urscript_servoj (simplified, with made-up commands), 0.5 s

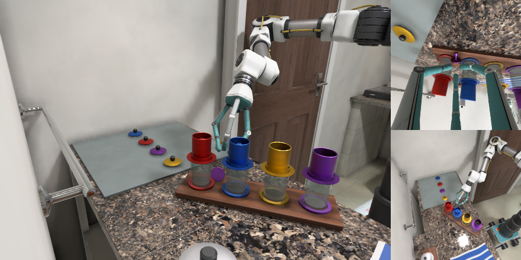R joints 96 79 -122 125 47 -30 -33, 591 -290 1007, 60 33 -73, -26 94 21, 21, tips 0 -17 199, 15 9 199, -15 8 200. Torso joints 449. Base. Camera 1043 194 1310, -55 -76 -35, -81 58 1
servoj([1.6836, 1.3738, -2.1275, 2.1829, 0.8258, -0.5312, -0.5731])
rq_move(224)
set_thumb([0.000, -0.017, 0.199])
set_index([0.015, 0.009, 0.199])
set_middle([-0.015, 0.008, 0.200])
set_torso([0.449])
set_base([0.000, 0.000, 0.0000])

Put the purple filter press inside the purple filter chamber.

servoj([1.6324, 1.3588, -2.1226, 2.1592, 0.7456, -0.5059, -0.5055])
set_index([0.014, 0.008, 0.200])
set_middle([-0.014, 0.008, 0.200])
